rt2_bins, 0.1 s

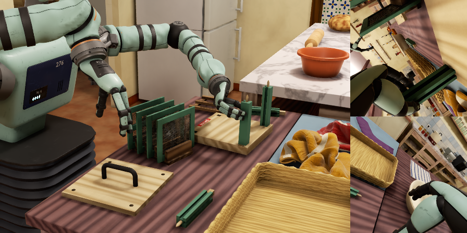R 570 -294 243, -1 0 -100, 91 -41 0, 81, tips 13 -10 103, 18 89 104, 3 90 105. L 665 172 112, 95 -12 -30, 12 99 -3, 20, tips 9 -24 104, 18 -56 106, 2 -56 106. Base. Camera 1040 -937 564, -43 82 -37, 88 47 0

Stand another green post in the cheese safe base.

0 128 128 128 128 128 128 0 128 128 128 128 128 128 128 128 128 128 128 128 128 128 128 185 128 129 128 128 127 128 128 127 128 128 128 128
